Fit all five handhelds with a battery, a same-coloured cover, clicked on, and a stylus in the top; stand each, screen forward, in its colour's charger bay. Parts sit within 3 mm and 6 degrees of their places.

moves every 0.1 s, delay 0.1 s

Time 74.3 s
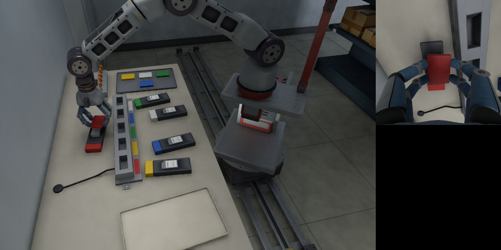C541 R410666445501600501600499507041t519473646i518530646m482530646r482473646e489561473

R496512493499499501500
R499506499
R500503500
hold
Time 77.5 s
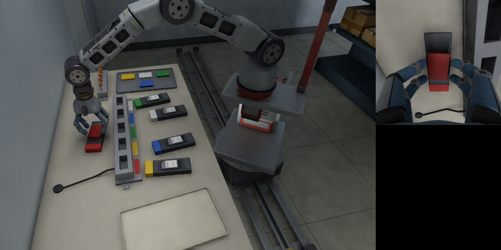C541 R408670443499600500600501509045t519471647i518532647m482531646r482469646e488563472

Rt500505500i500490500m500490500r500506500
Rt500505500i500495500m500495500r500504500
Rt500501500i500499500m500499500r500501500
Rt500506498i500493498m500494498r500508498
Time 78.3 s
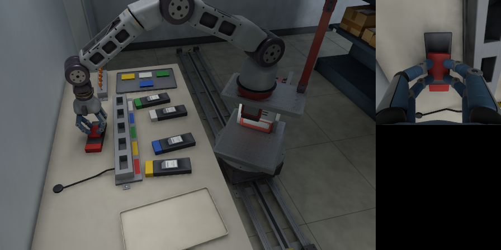C541 R408670443499600500600501509019t519483646i518518646m482517646r482482646e488563472

R500501501t500498501i500502501
hold
Rt500498500
R500501500
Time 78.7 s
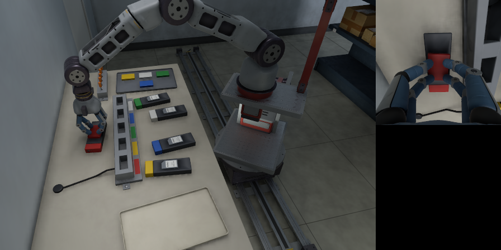C541 R408670443500600500600500509018t519483647i518517646m482517647r482483647e487563472

R500503500
R500507500
R500511500
R500514500r500499500
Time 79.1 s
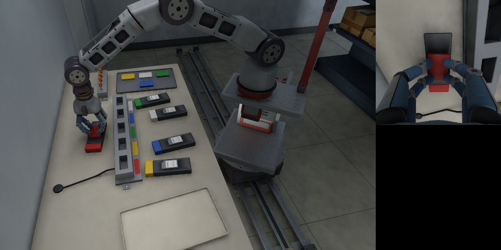C541 R408671443500600500600500509020t519482646i518518646m482518646r482483646e487564472

R500514500
hold
R501509500m500499501r500498501
R501500500t500502499i500496499m500496499r500503499
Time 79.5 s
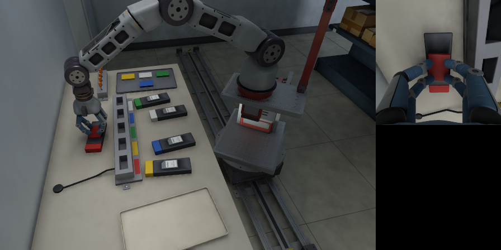C541 R408671443500600500600500509020t519483646i518518646m482519646r482483646e487564472

R501495500t500507498i500490497m500489497r500510497
R500495500t500511496i500485494m500484494r500516494
Rt500497501i500503501m500503501r500496501
Ri500508503r500491503
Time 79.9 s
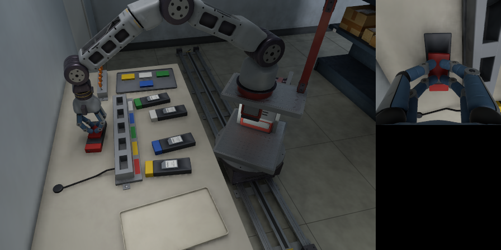C541 R408670443500600500600500509001t519490643i518508642m482508643r482493643e488563472

Rt500492503
hold
Ri500503501m500502501r500497501
R500500494t500496500i500505500m500505500r500495500
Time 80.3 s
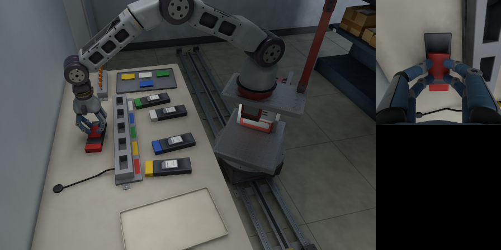C541 R408670443500600500600500509019t519482647i518517646m482517646r482483646e488563472

R501500487t500492500i500508500m500508500r500492500
R502501479t500490500i500510500m500511500r500490500
R502501476t500489500i500512500m500512500r500488500
R502501473t500489500i500512500m500512500r500488500
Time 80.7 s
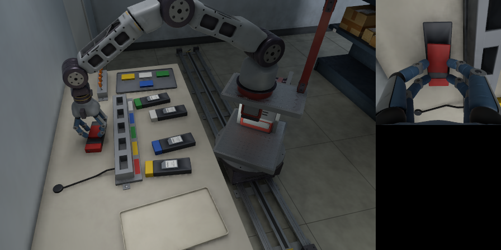C541 R409670437500600500600500509037t519473647i518526647m482526646r482474647e488564470

R502501473500501500500t500489500i500512500m500512500r500488500
R501502473t500489500i500511500m500511500r500489500
R501505474i500508500r500492500
R501512480
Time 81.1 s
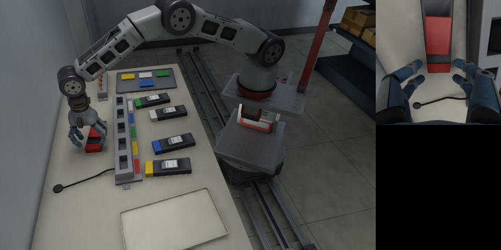C541 R410670426500600500600500508065t519459647i518540647m482540647r482460647e488569464

R501518488
R500519495
R500514498
R500508500
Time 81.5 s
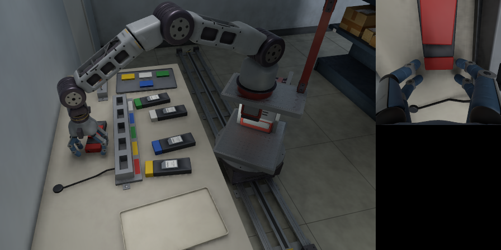C541 R410677421500600500600500508070t519457647i518543647m482542646r482458647e487574460

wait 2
R500500500
Rt500501500i500499500m500499500r500501500
Rt500504500i500496500m500496500r500504500
Rt500508500i500492500m500492500r500508500
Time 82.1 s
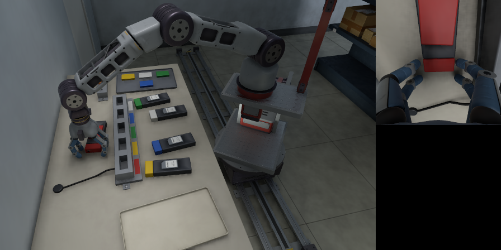C541 R410678421500600500600500508069t519458647i518542647m482542646r482458647e487575460

Rt500510500i500490500m500490500r500510500
Rt500502500i500497500m500497500r500503500
Rt500503499i500493499m500494499r500506499
Rt500508499i500487498m500489498r500511498
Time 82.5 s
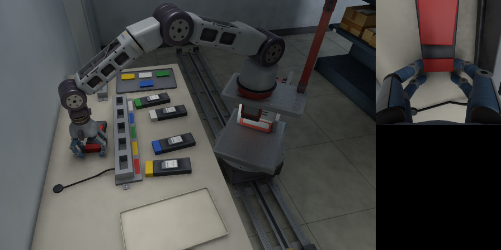C541 R410678421500600500600500508056t519464647i518536647m482534646r482466647e487575460

Rt500511498i500484497m500485497r500515497
hold
R500494500t500515497i500480496m500489498r500511498
R500485500t500516497i500479496
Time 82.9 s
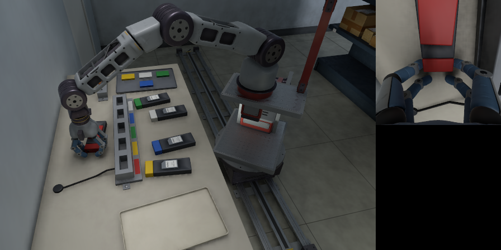C541 R410678421500600500600500508053t519465646i518535646m482520644r482479644e487575460

R500472500
R500461500t500514497i500480496m500499500r500501500
R500456500t500511498i500483497m500504501r500496501
R500459500t500508499i500486498m500507502r500493502
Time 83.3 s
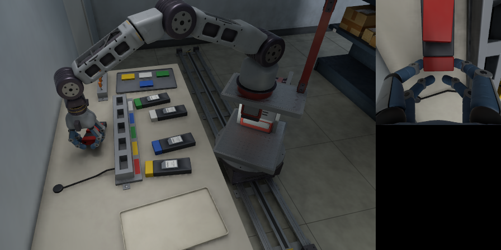C541 R410666421500600500600500508053t519467647i518535647m482515643r482485643e489570461

R501466500t500507499i500489498m500509502r500491502
R500471500500501501500
R500477500t500510498i500486497m500501500r500499500
R500481500t500514497i500480496m500493498r500507498
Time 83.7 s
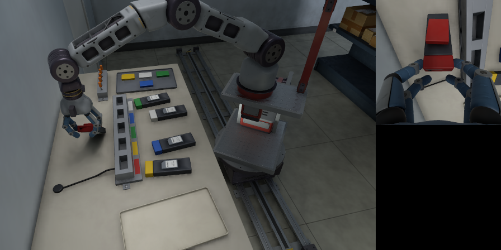C541 R410652421499600500600501508054t519466647i518535647m482523645r482476645e492563462

R500483500t500515496i500478495m500490497r500510497
R500484500t500515497
R500485500t500514497i500480496m500498500r500502500
R500488500t500512498i500483497m500503502r500497502
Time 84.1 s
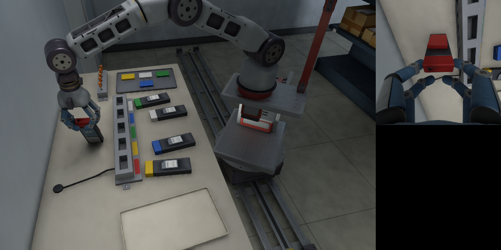C541 R410645421499600500600501507053t519466647i518535647m482515642r482485642e493561463

R500492500t500509498i500486497m500507502r500493502
Rt500507499i500489498m500508502r500492502
Rt500506499i500490498m500508501r500492501
Rt500508499i500488498m500503501r500497501
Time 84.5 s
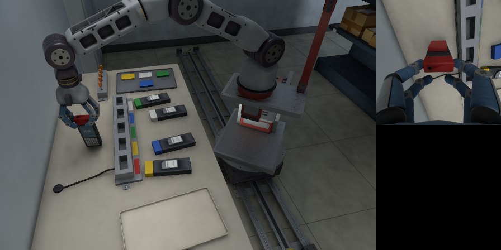C541 R410643421499600500600501507053t519466647i518535647m482521645r482478645e494560463

Rt500512497i500482496m500495498r500505498
R500496500501501500500t500523494i500467490m500480493r500520493
R501492500500503500500t500534488i500453480m500466484r500534484
R501488499500511500500t500536486i500449476m500470484r500530484
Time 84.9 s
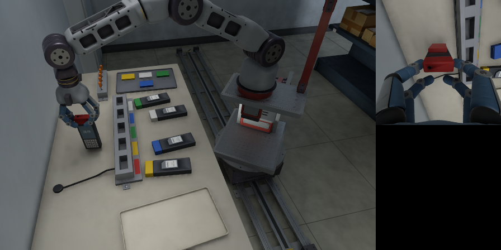C541 R410642421499600500600501506052t519467647i518535647m482512641r482488641e494560463

R502486499500520500500t500532488i500454480m500487493r500513493
R505486497499529500500t500525492i500463487m500496499r500504499
R507485496499536500500t500519495i500470491m500503502r500497502
R509485495499540500500t500515497i500476494m500508504r500492504
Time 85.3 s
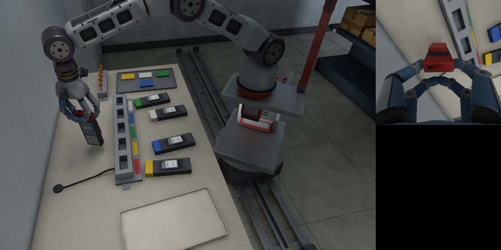C541 R412637420499600499597501474052t519468647i518535647m482506639r482494639e495558464

R510488495499541501500t500512498i500480496m500510504r500490504
R511489495499541501500t500512497i500482496m500510503r500490503
R511491495499540501500i500481496m500506501r500494501
R511492494499540501500t500516496i500477494m500498499r500502499
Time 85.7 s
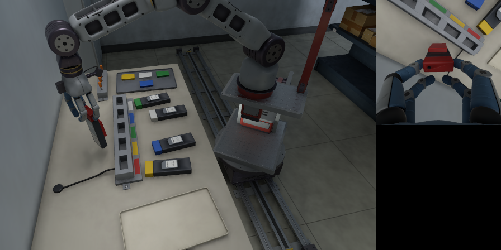C541 R416632418497600498565501424053t519466647i518535647m482516643r482484643e499552464

R511493494500541501500t500522494i500469491m500488496r500512496
R511494494500541501500t500528491i500460485m500480491r500520491
R511494494500541501500t500527491i500461486m500486493r500515493
R511495495500541501500t500524493i500466489m500497499r500503499
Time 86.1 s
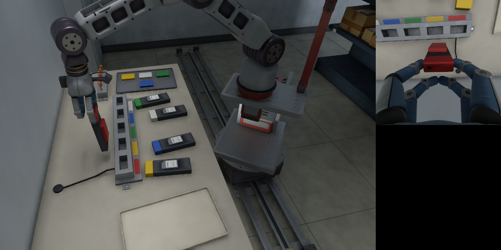C541 R421629416494600500505501400052t519467647i518535647m482506639r482494639e504547463

R510496494500541501500t500519495i500472492m500504502r500496502
R511496494500541501500t500516496i500476494m500507503r500493503
R511497494501541501500t500513497i500479495m500509503r500491503
R511497494501541501500i500480496
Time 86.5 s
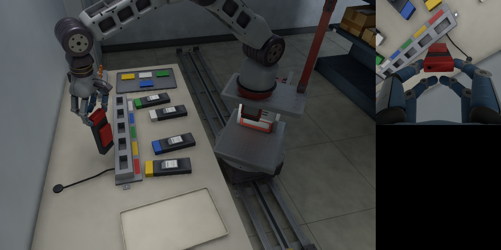C541 R425628414494600504454501411052t519467647i518535647m482510641r482490641e507546461

R510497494501541501500t500515497i500478495m500503501r500497501
R510497494501541501500t500521495i500470491m500492497r500508497
R511497494501541501500t500524493i500464488m500487495r500513495
R511497494501541500500i500465488r500511495
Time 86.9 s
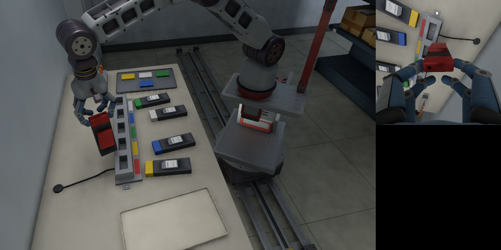C541 R429627411496600508412500452052t519467647i518535647m482511641r482489641e508546459

R511497494501541500500t500521494i500468490m500497499r500503499
R511498493501541500500t500518496i500473493m500504502r500496502
R512498493501541500500t500515496i500477494m500508503r500492503
R511498494501541500500t500513497i500480495m500509503r500491503
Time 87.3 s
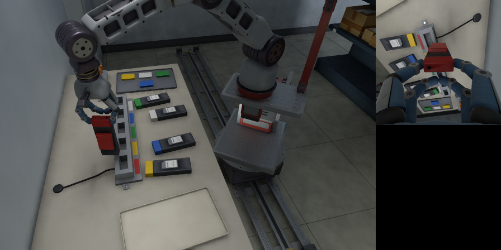C541 R434626408502599511400501509052t519467647i518535647m482508641r482492641e509547457

R512498494501541500500i500481496m500508503r500493503
R512498493501541500500t500515496i500477494m500501500r500499500
R513499492501540499500t500521495i500469491m500491497r500509497
R513499493501539499500t500523494i500467490m500488495r500512495
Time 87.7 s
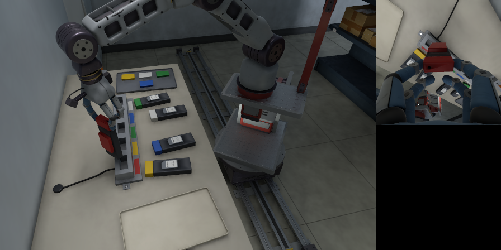C541 R439626406508599510423500564052t519466647i518535647m482515643r482485643e509547456

R514500493501538499500r500509496
R512501494500532499500t500520495i500470491m500499500r500501500
R510502495500524499500t500517496i500474493m500505502r500495502
R507503496500517500500t500514497i500478495m500509503r500491503
